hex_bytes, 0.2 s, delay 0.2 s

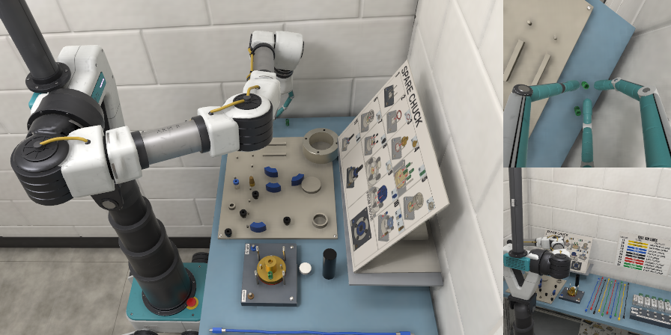R -35 1022 1073, -22 97 14, 9 -13 99, 26, tips 0 -20 200, 16 10 199, -17 10 200. Base. Camera 1073, -7 76 64, 100 9 0

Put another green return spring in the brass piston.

7FC8098C3800800800D96800800800800800800800800800800800800
